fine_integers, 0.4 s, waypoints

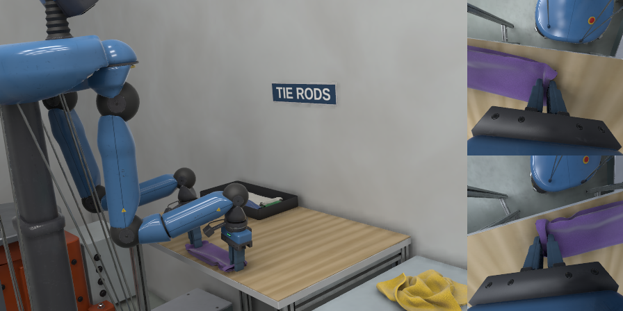R 333 -330 874, 1 13 -99, 7 99 13, 14. L 351 -86 874, -1 -13 -99, 7 99 -13, 14. Base. Camera -557 -1558 1544, 58 78 -22, 79 -61 -9
33308,-32953,87417,1139,31303,2054,1398,35069,-8602,87423,-1049,-31285,2120,1360,0,0,0

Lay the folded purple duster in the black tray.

33397,-32515,87017,1132,31210,2758,764,34981,-9041,87223,-1037,-31254,2670,806,73,-9,-1
